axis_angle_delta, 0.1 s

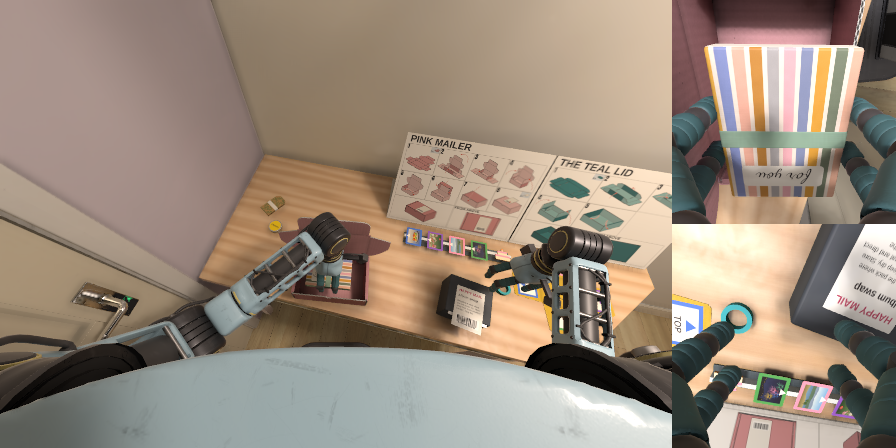R 313 -458 131, 0 0 -100, 0 100 0, 68, tips 18 -42 131, 19 43 131, -19 42 131, -19 -41 131. L 345 14 117, -1 1 -100, -99 10 1, 83, tips 19 49 131, 19 -50 131, -19 -50 131, -19 49 131. Base. Head 0 60. Camera 119 -3 775, 50 0 -87, 0 -100 0

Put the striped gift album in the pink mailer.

right position: 0.0 0.0 0.0; thumb: 0.0 0.0 -0.1; index: 0.0 0.0 0.0; middle: 0.0 0.0 0.0; ring: 0.0 0.0 0.0
left position: 0.8 -0.6 -2.4; rotation: -0.77 -0.60 0.21 0.6; gripper: 6.8; thumb: 0.0 -1.1 0.1; index: 0.0 1.9 0.1; middle: 0.0 2.0 0.1; ring: 0.0 -1.9 0.1
base: 0.0 0.0 0.0
